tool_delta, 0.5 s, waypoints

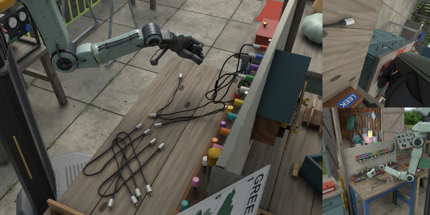R 178 827 1194, 87 40 -29, 17 30 94, 21, tips 23 28 129, 22 84 130, 8 52 90, -13 48 80. Base. Camera 980, 0 68 74, 100 0 0

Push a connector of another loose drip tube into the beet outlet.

R607421494501520490501t500500500i500501500m500500500r500500500 B500500500
